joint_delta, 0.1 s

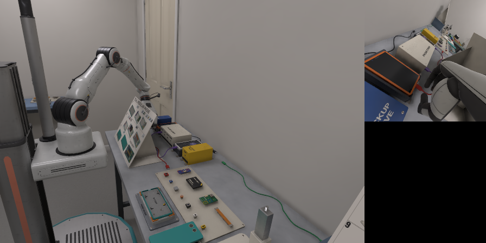R joints -44 45 82 -54 96 115, 531 310 36, -1 3 -100, -1 -100 -3, 8, tips 24 46 154, 25 88 157, 9 62 105, -14 57 93, -30 56 85. Torso joints 490. Base. Camera 96 -1029 590, 42 84 -33, 90 -44 4

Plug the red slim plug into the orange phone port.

R501508498502489508501t499500500i501500500m500500500r500500500l501500500 B500500500
